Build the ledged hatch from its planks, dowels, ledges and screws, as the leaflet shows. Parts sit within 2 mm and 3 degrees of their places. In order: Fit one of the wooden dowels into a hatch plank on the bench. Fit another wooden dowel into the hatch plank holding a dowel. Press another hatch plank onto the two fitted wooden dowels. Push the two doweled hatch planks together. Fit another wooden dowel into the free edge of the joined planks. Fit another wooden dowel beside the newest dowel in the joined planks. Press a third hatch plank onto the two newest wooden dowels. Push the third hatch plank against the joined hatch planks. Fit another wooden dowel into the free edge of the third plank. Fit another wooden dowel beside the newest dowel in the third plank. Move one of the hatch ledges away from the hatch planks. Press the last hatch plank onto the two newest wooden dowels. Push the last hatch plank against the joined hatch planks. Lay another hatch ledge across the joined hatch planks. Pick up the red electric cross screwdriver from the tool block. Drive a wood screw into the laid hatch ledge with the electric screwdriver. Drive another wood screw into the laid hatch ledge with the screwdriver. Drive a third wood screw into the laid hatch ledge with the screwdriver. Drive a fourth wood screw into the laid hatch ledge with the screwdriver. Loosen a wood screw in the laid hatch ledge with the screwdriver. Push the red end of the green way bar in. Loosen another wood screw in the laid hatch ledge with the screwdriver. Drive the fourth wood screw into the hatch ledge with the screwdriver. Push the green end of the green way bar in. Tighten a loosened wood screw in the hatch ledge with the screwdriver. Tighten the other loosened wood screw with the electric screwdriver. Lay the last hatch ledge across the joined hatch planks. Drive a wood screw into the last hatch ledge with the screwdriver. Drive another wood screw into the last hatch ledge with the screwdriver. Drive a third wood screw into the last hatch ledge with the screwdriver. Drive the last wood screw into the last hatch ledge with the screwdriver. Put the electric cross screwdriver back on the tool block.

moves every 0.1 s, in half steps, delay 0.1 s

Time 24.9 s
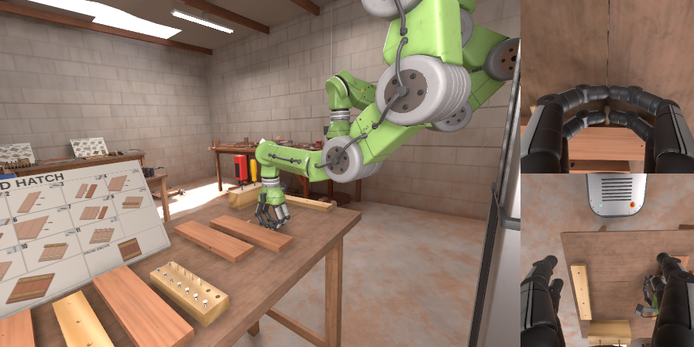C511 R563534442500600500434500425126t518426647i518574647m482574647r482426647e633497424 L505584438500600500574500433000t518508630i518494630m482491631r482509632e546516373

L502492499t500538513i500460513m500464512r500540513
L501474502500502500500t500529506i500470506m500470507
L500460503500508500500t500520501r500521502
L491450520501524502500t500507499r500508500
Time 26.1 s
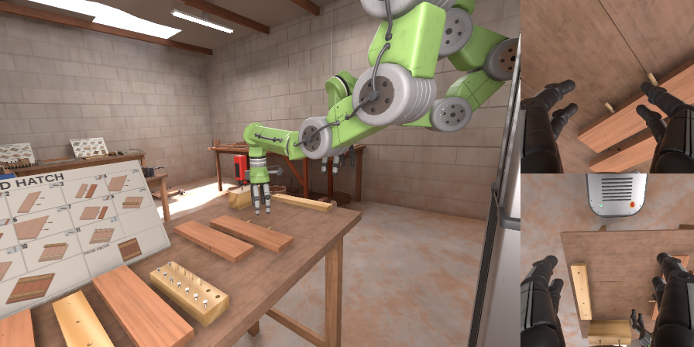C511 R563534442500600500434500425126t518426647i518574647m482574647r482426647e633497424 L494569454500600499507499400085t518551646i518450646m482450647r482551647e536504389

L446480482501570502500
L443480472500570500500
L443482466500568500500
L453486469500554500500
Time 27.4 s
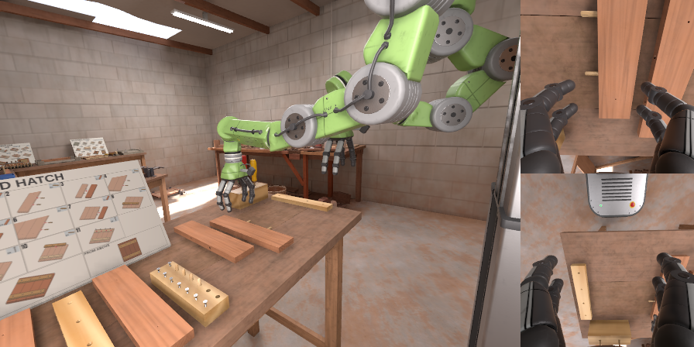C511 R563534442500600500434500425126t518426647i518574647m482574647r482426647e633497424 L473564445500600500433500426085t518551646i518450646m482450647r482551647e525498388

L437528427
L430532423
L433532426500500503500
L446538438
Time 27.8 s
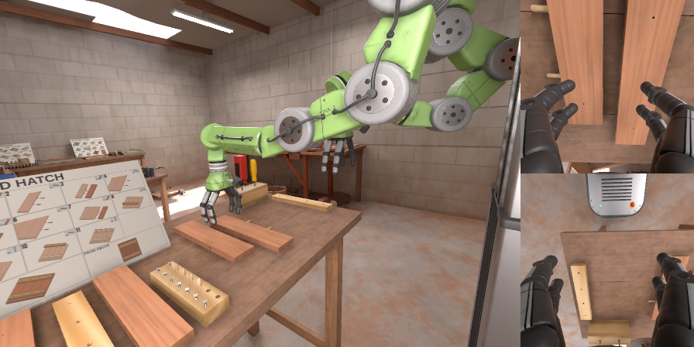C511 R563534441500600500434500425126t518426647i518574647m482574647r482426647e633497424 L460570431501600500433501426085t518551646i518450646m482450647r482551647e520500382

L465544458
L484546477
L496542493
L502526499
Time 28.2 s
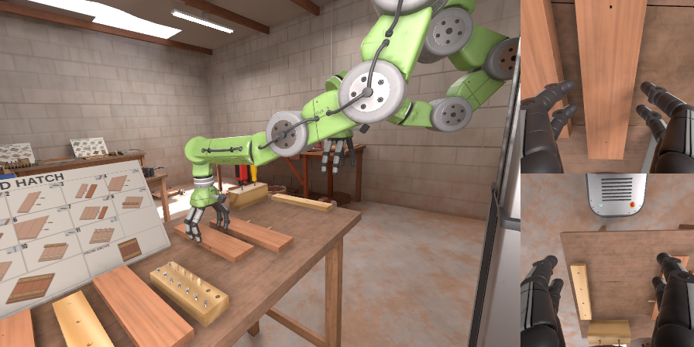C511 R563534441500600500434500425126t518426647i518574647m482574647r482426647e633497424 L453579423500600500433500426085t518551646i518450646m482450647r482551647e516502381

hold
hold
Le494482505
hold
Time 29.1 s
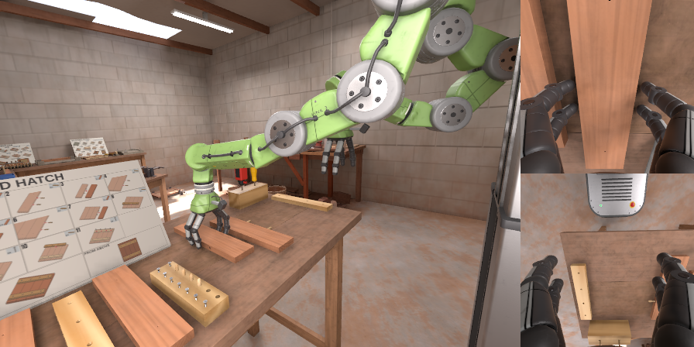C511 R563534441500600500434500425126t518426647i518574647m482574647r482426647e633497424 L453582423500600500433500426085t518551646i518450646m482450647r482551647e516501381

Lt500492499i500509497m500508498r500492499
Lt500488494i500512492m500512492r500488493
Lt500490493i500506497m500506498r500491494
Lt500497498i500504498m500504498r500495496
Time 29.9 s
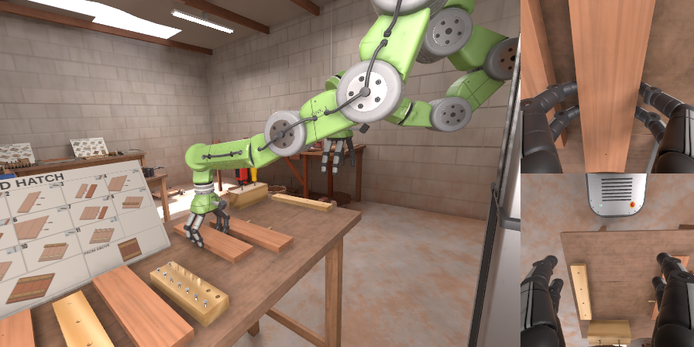C511 R563534441500600500434500425126t518426647i518574647m482574647r482426647e634497424 L453582423500600500433500426068t518544646i518460640m482460641r482544642e516501381

L503472500t500461490i500545481r500448479
L504452502i500545480m500546481r500448478
L518446509
L537456519
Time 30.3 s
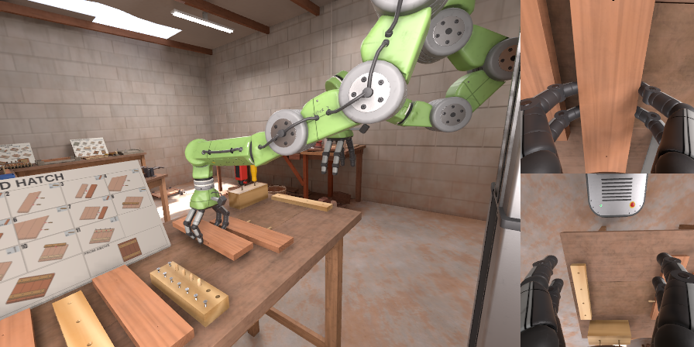C511 R563534441500600500434500425126t518426647i518574647m482574647r482426647e633497424 L454576423499600500433500426067t518543646i518460640m482460640r482543642e518500380

L561470535
L581482547
L594492554
L597494557
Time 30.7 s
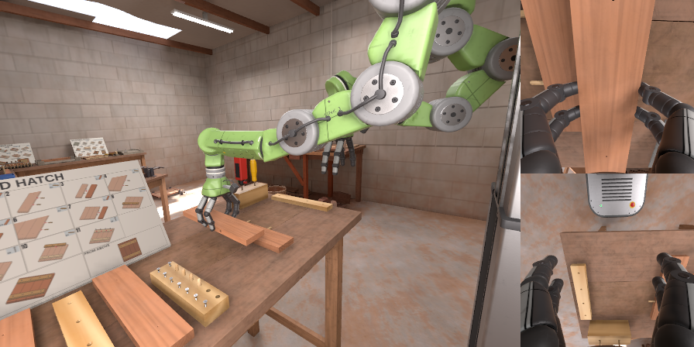C511 R563534441500600500434500425126t518426647i518574647m482574647r482426647e633497424 L464571430499600500433500426067t518543646i518460640m482460640r482543642e524501381

L598496559
L597496557
L596496556
L594498554
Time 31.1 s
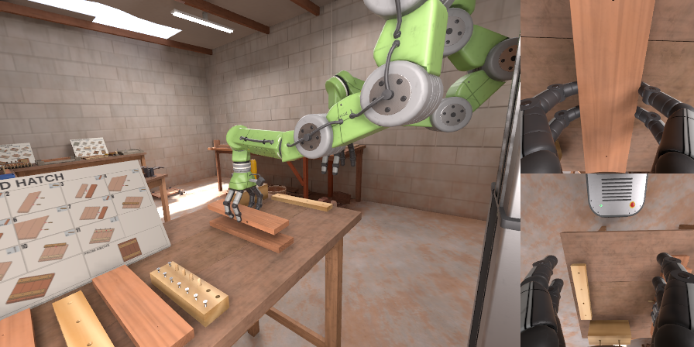C511 R563534442500600500434500425126t518426647i518574647m482574647r482426647e633497424 L484571442499600500433499425067t518543646i518460640m482460640r482543642e534504383

L581506547
L563518536
L537528519
L514534507
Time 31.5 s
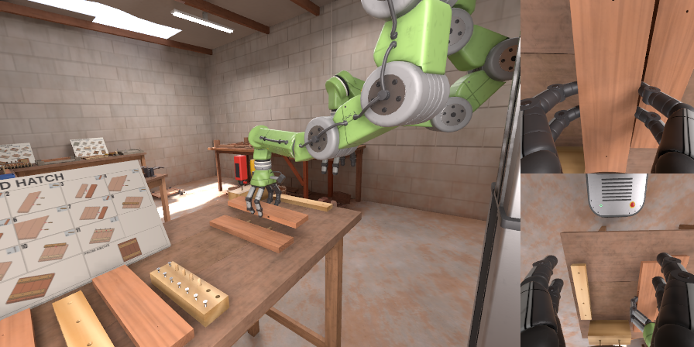C511 R563534442500600500434500425126t518426647i518574647m482574647r482426647e633497424 L502573453499600500433499426067t518543646i518460640m482460640r482543642e540506386

L502524499t500462489i500546481m500546482r500449479
hold
hold
hold
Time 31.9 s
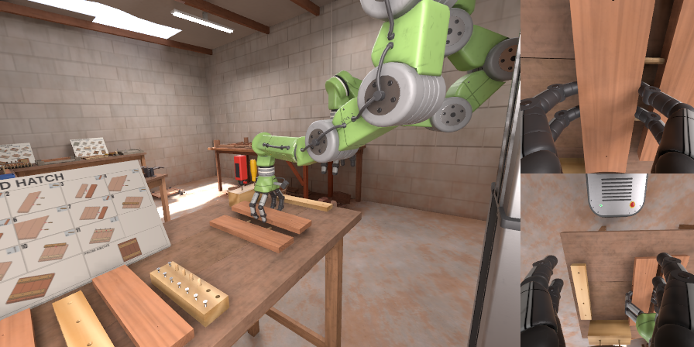C511 R563534442500600500434500425126t518426647i518574647m482574647r482426647e633497424 L502578453499600500433499426067t518543646i518460640m482460640r482543642e540507386

L500510497497500500500
L497522497493498498500
L496522495495498497500
L495514494
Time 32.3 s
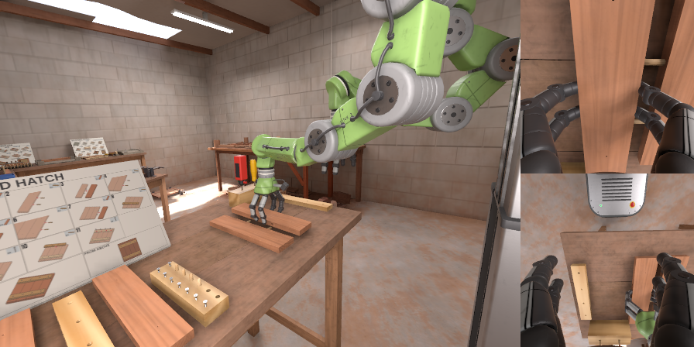C511 R563534441500600500434500425126t518426647i518574647m482574647r482426647e633497424 L502580453500600498434498425067t518543646i518460640m482460640r482543642e539507388

L495506491
L495500491500500500500
L495498491
L495498491
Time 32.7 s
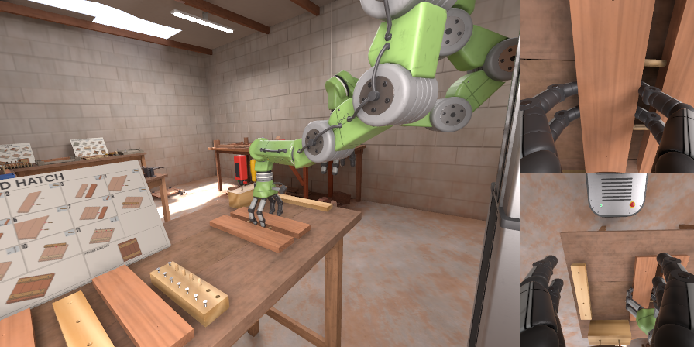C511 R563534442500600500434500425126t518426647i518574647m482574647r482426647e633497424 L500583452501600497434498425067t518543646i518460640m482460640r482543642e538507388

hold
hold
hold
Lt500462488
Lt500470493i500537489m500537490r500459488
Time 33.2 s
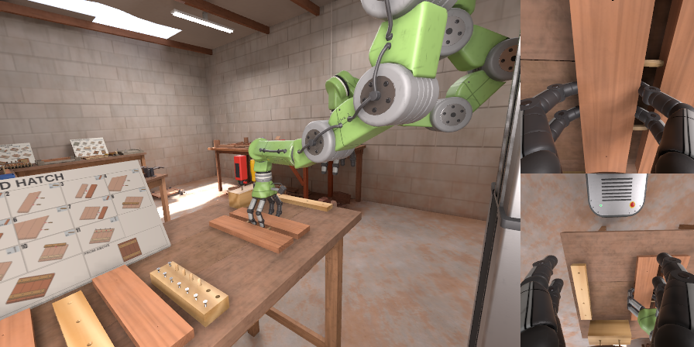C511 R563534442500600500434500425126t518426647i518574647m482574647r482426647e633497424 L500583451501600496434498425067t518543646i518460640m482460640r482543642e538507388

Lt500490499i500514499m500514499r500485499
Lt500501501i500500501m500500501r500500501
L502496499t500502501i500500502m500500502r500501502
R499500498500498500500 L500492497t500502501i500499503m500499503r500502503
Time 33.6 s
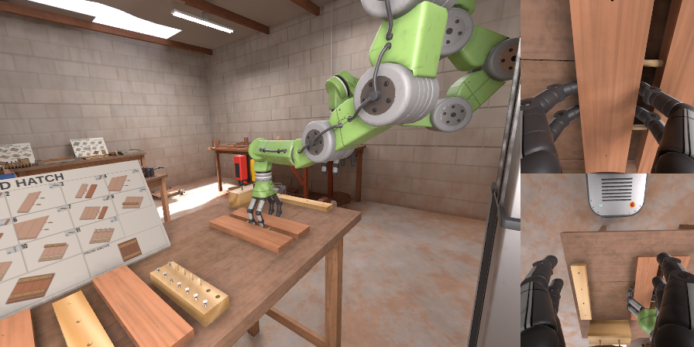C511 R563534442500600500434500425126t518426647i518574647m482574647r482426647e633497424 L500582451501600496434498425072t518545646i518457642m482457642r482545643e538507388

R488508505500488500500 L500472497500502500500t500502500i500499504m500499504r500502503
R475518510500476500500e470520507 L498452494500506500500t500505500i500494504m500494504r500505503
R456532519500460500500 L490450488500518500500t500510500i500488503m500489503r500509502
R438542526501446502500 L481464477500532500500t500514500i500485501m500485501r500513501
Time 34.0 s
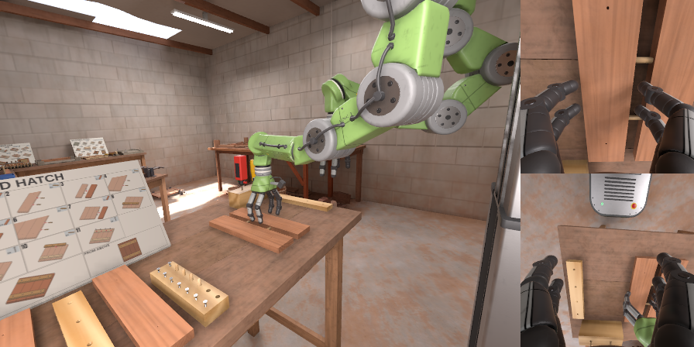C511 R558538444500600500447500415126t518426647i518574647m482574647r482426647e628500425 L499575450501600497430498429085t518551647i518450647m482450647r482551647e539506386

R426550530501438502500 L469476466500548500500t500515500i500484500m500484500r500515500
R422554531501432502500 L463486455500560500500t500517500i500484499m500483499r500516500
R420554532500430503500 L459492451500566500500t500511500i500486499m500486499r500514499
R422554534500430503500 L459496451500568500500t500508500
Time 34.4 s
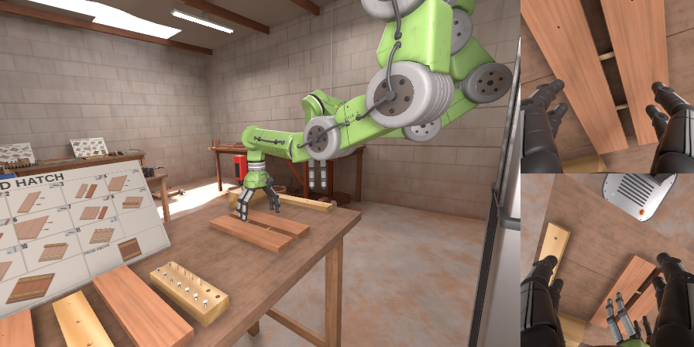C511 R542549450501600499491500400126t518426647i518574647m482574647r482426647e613504429 L492571442499600498408499461125t518571647i518430647m482430647r482570647e538505381

R422554534500430503500 L459496451500570500500i500496500m500496500
R423554533501430504500 L460496452500568500500t500501500r500501500
R422554534501430504500 L459496451500568500500
R422556534501430504500 L458496452500568500500
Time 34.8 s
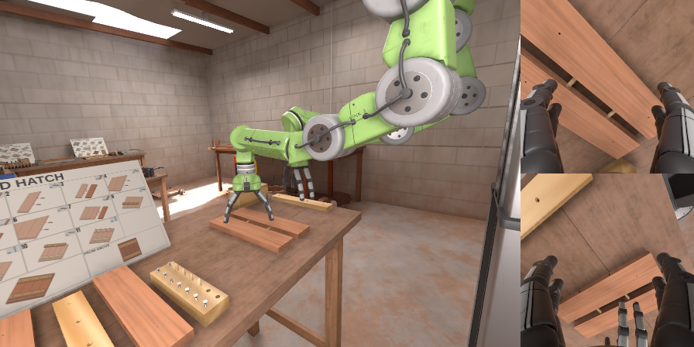C511 R528559456501600499534499406126t518426647i518574647m482574647r482426647e602505433 L484571433499600499400499503126t518574647i518426646m482426646r482574646e537504377

R425556531501434504500 L459498454502568499500
R435558528501440504500 L459498454500568500500
R459554519501460504500 L464504457500562500500
R481546508501480504500 L471510462500552500500
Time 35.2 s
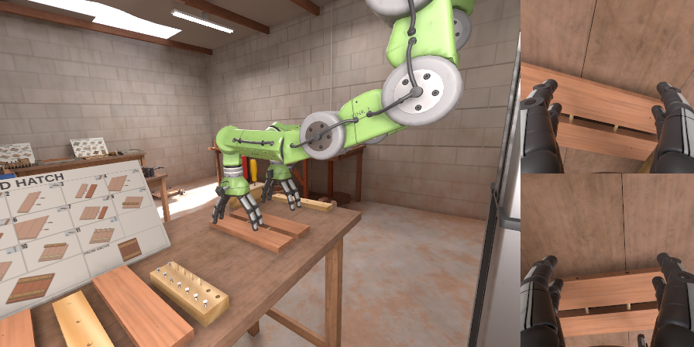C511 R512572463501600499573498431126t518426647i518574647m482574647r482426647e585504439 L474571423500600500416500554126t518574647i518426647m482426647r482574646e534502373

R496528501 L482520476500534500500
L494526489498516501500
L500520497
hold
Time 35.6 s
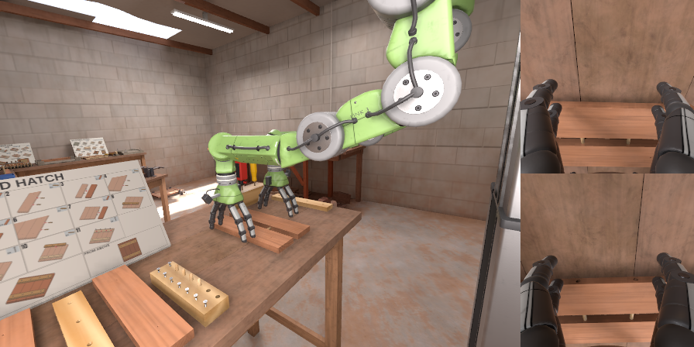C511 R511576463500600500574500433126t518426647i518574647m482574647r482426647e584505439 L472576419500600500426500567126t518574647i518426647m482426647r482574646e533503373

R503500500 L503500500500500500500
hold
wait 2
R504498499
L503498500
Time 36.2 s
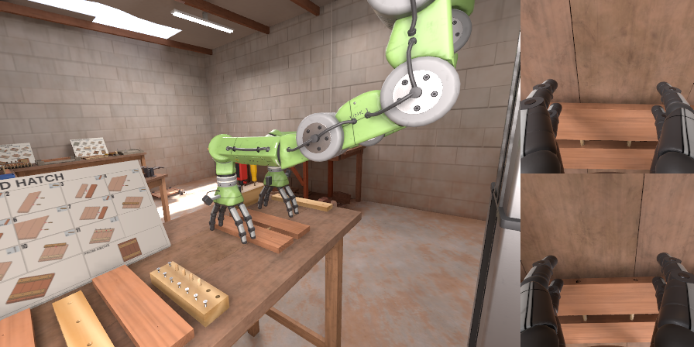C511 R511576463500600500574500433126t518426647i518574647m482574647r482426647e585505439 L472576419500600500426500567126t518574647i518426647m482426647r482574646e533503373

hold
hold
hold
R502510499 L502510499
R499520498 L502520499
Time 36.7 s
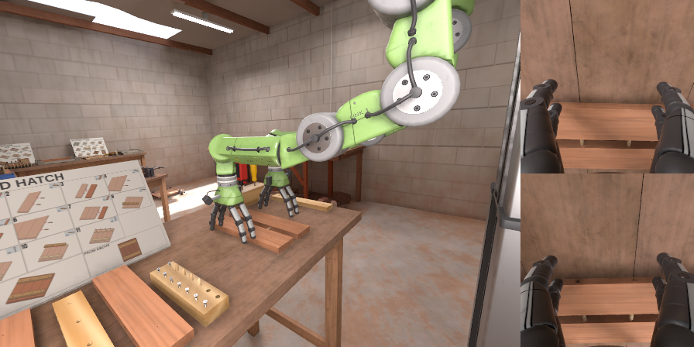C511 R511577463500600500574500433126t518426647i518574647m482574647r482426647e584506439 L472577420500600500426500567126t518574647i518426647m482426647r482574646e533504373

R499526498 L503526500
R499522498 L503522500
R498514494 L507514505
R494504489 L510504509
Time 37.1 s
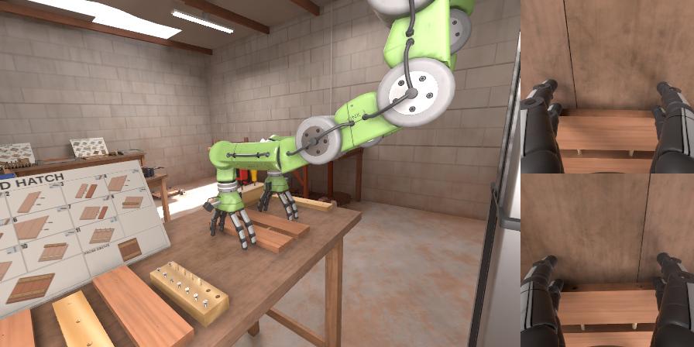C511 R511581463500600500574500433126t518426647i518574647m482574647r482426647e583506439 L472581420500600500425500567126t518574647i518426647m482426647r482574646e532505373

R489498483 L512498511
R484496477 L515498511
R478496474500500500500 L516498513
R475496466 L519498513
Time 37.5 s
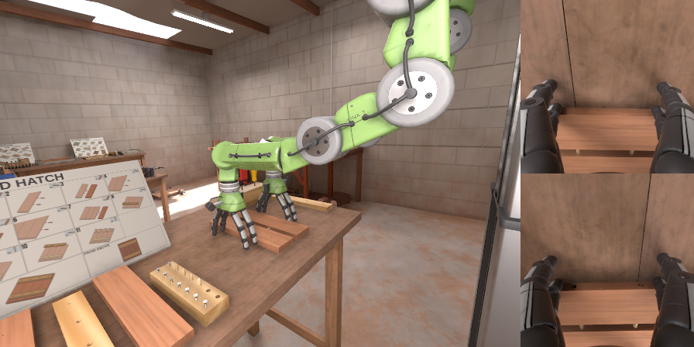C511 R509582461501600501574500433126t518426647i518574647m482574646r482426647e581506439 L473582421499600499426500567126t518574647i518426647m482426647r482574646e533505374

R474496456 L514498501r500500501
R476496447 L511498485m500501500
R477496441 L509500477
R477496438 L509500474
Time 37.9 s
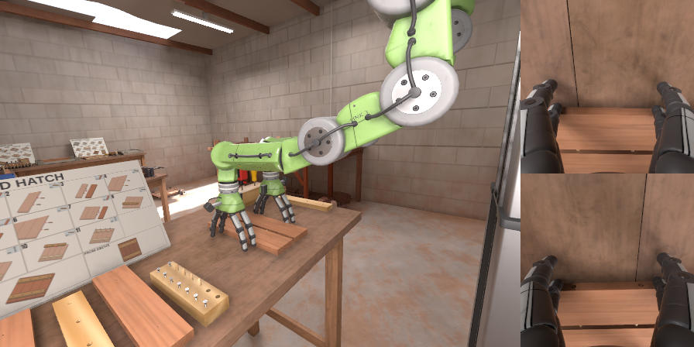C511 R506582456501600501574500433126t518426647i518574647m482574647r482426646e580506437 L472581417498600499426500567126t518574647i518426647m482426647r482575647e533505372

R477496438 L509500474
R477496441498502501500 L511500475503498497500r500499500
R483496454498516501500 L513500487503484497500
R492496468498528504500 L517500499503472497500
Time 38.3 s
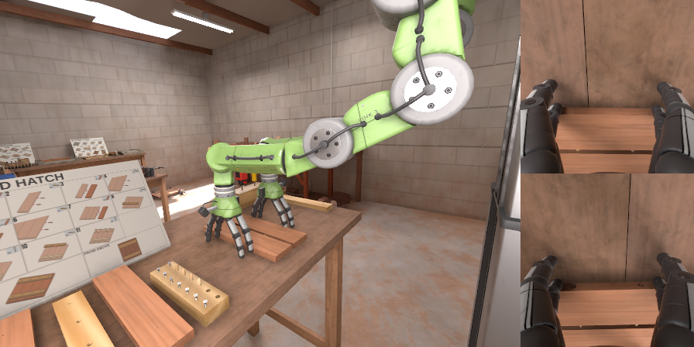C511 R505582448501600501573500432126t518426647i518574647m482574647r482426646e579506434 L470581409498600499424499565126t518574647i518426647m482426646r482574647e535506368

R494496477498528504500 L522500508502472496500r500499500
R491496479498518504500 L523500515503480495500m500499500
R483496480500502503500 L521502519503498495500
R482496484500488503500m500503499 L517502520503512495500m500497499r500501500
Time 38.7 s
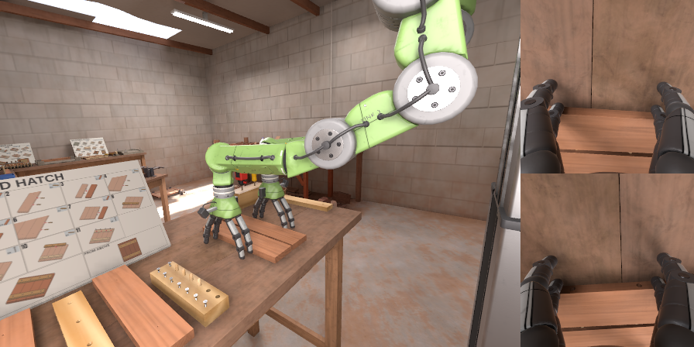C511 R505582447501600500573499431126t518426647i518574647m482572647r482426647e579506434 L470581408498600499424500565126t518574647i518426647m482428648r482573647e535506368

R483496488500478503500 L513500518503520497500m500496499
R484496490500472503500m500503499 L511500517503526497500m500497499
R483494486500474503500m500501500 L514500517502524496500r500502499
R483494480498482501500 L520502517502516496500m500501500r500503498
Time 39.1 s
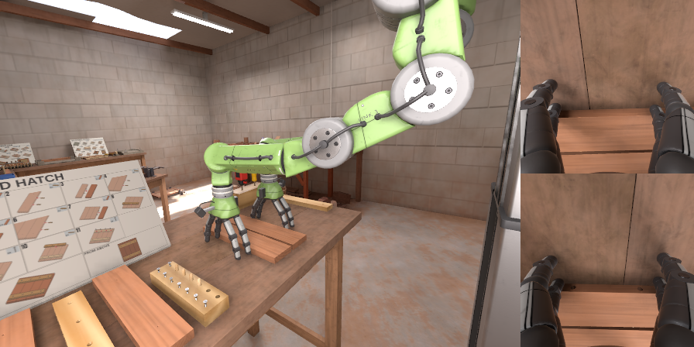C511 R504582448501600501579500438126t518426647i518574647m482575646r482428647e579506434 L469581409498600499431499572126t518574647i518426647m482425647r482571648e534506368

R485494476497498503500m500499500r500497499 L524502516503500497500r500504498
R488494476496512501500 L526502512503486497500r500506498
R492494478497520500500 L522502508502478496500r500506498
R492494478498526501500r500497499 L522502508503472495500r500506498
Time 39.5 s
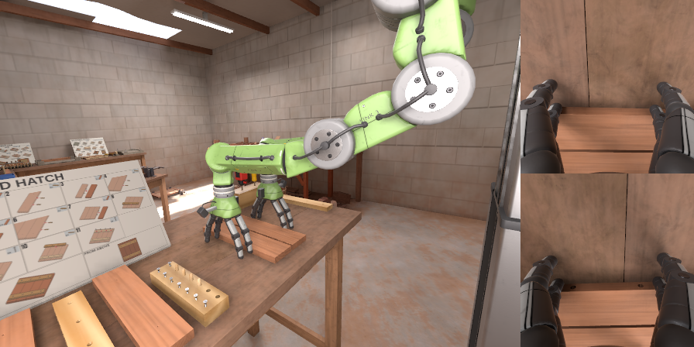C511 R504582447501600501573500431126t518426647i518574647m482574647r482426647e579506433 L470581409498600499424499565126t518574647i518426647m482426647r482573647e535507368

R489494478497524503500 L523502509503474495500r500501499
R486494477497516503500 L524502514503482495500r500498501
R483494480498502504500 L521502519503498495500
R480494483500488503500r500501500 L518502522503512497500m500497499
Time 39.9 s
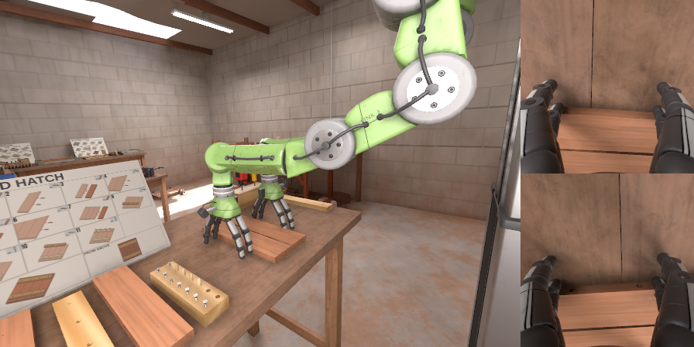C511 R504582446501600500573499431126t518426647i518574647m482572647r482424646e579506433 L470581408499600499424500565126t518574647i518426647m482428648r482575646e535507368

R481494487500478503500m500503499r500502500 L513502518503522497500m500496498r500499500
R483494488500472503500m500503499 L511502517503528497500
R483494486497474503500r500501500 L514502517502524496500
R483492480497482503500 L523502518502516496500m500501500
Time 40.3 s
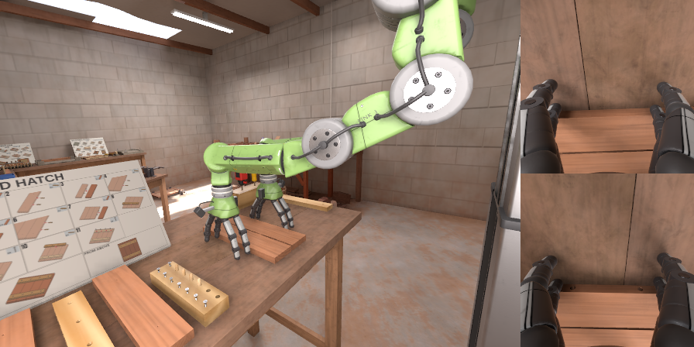C511 R504582448501600502578500438126t518426647i518574647m482575646r482426646e578506434 L468581409498600499431499572126t518574647i518426647m482425646r482572648e534506368

R485494476497496503500 L526502515502500496500r500503499
R487494475498510501500m500499500r500499500 L526502512502486496500m500501501r500504498
R491492476498520501500m500499501 L525502508502478496500r500504498
R494492477497526503500m500498501 L524502506505472496500r500504498e506500498
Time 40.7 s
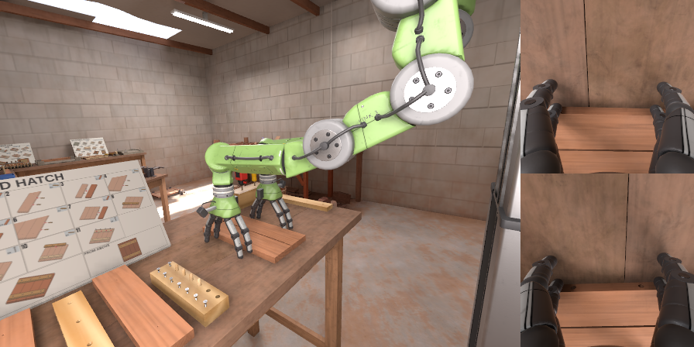C511 R503582446501600502573500432126t518426647i518574647m482575646r482426646e578506433 L469581409498600499424499565126t518574647i518426647m482426647r482573647e535507368

R492494478497526503500 L525504511505474496500r500501500e507500499
R486494477497518503500 L526504515503482495500e504502502
R481494480497502503500 L524506519503498495500m500497499r500499501e501502504
R479494484500488503500m500502499 L519506520503512495500
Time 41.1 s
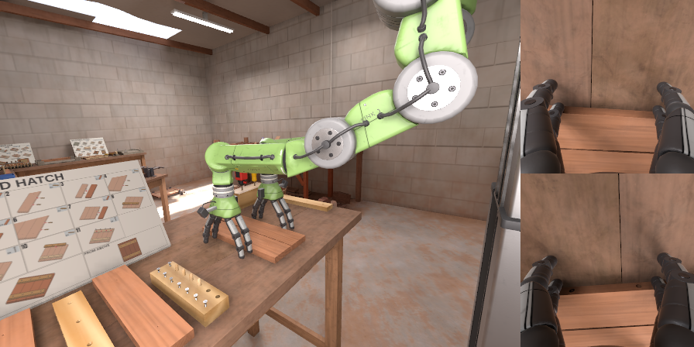C511 R504582446501600500571499430126t518426647i518574647m482572648r482425646e579506433 L470581408498600499423499563126t518574647i518426647m482429648r482575646e535506368

R481494487500480503500 L514504517503520497500m500496498r500499500
R483494488500472503500m500502499 L514504517503526497500m500496498r500499500
R482494484497472503500 L517504517502526496500m500498499
R482494481497482503500m500501500 L521504519502518496500m500501500
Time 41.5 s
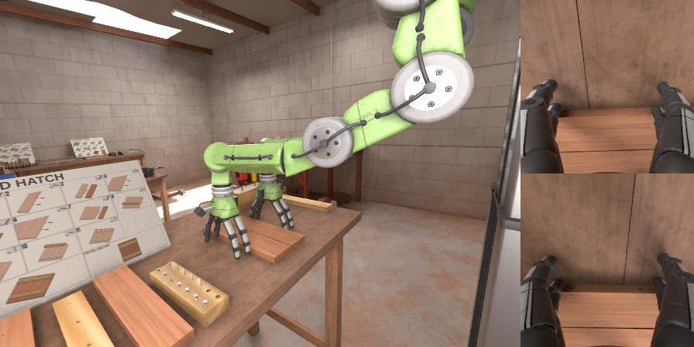C511 R503582447501600501579500438126t518426647i518574647m482575646r482428647e578505434 L468581409498600499430499572126t518574647i518426647m482425646r482573647e534506368

R482494476497498503500 L524504516502502496500
R487494475498510501500m500499500 L527504514502488496500
R491494476498518501500r500497499 L525504508502478496500r500502499
R494494477497526503500 L526504507503472495500
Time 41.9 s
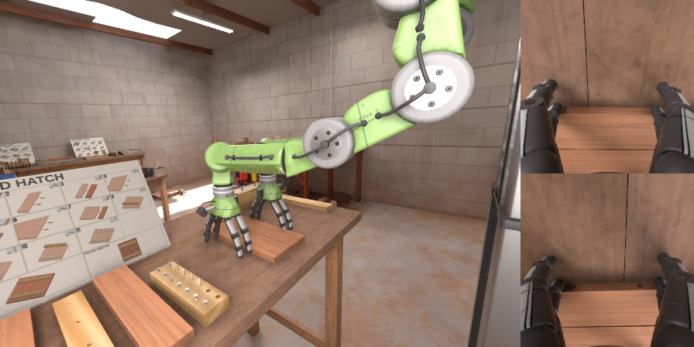C511 R503582446501600502572500431126t518426647i518574647m482574646r482426647e578506433 L469581409497600499424499565126t518574647i518426647m482427646r482573647e535506368

R491492479497526503500m500499501 L526504509503474495500m500499500
R486492477497518503500 L526504515503482495500
R481494480498502501500 L524506519503498495500
R479494484500488503500 L519506520503512495500m500496499
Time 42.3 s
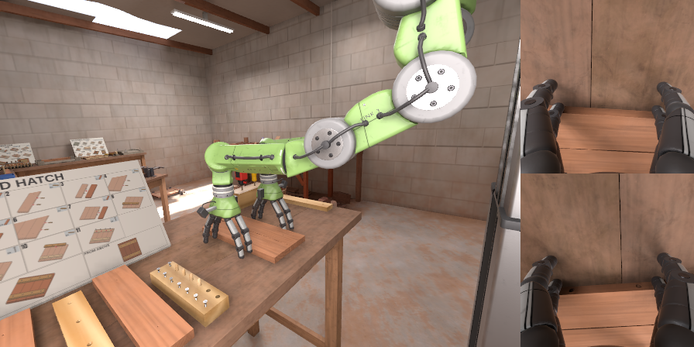C511 R504582445502600500573499432126t518426647i518574647m482572648r482425646e578506433 L470581409498600499424500565126t518574647i518426647m482429648r482574646e535506368

R480494488500480503500m500502499 L514504517503520497500m500495499
R483494488498472504500 L514504517503526497500m500496499
R483494486497472503500m500501499 L517504517502524496500m500499499r500501500
R482494481497480503500 L521504519502518496500m500502500
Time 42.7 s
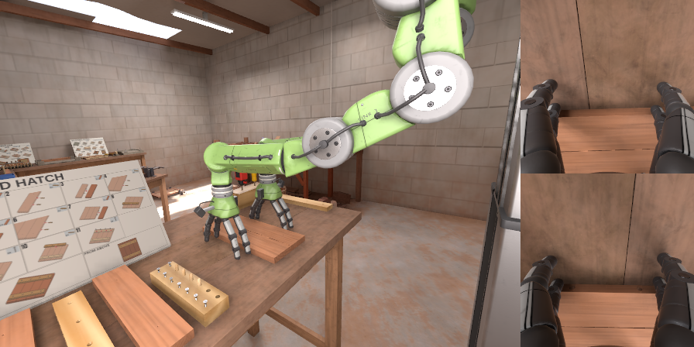C511 R503582447501600501578500438126t518426647i518574647m482574647r482427647e577505433 L468581409498600499430499571126t518574647i518426647m482424646r482572647e534506368

R484494477497498503500 L525504518502502496500
R487494475498512501500 L527506514502488496500r500503499
R492494478498520501500m500499501r500497499 L525504508502480496500r500504499
R495494478497526503500 L526504507503472495500
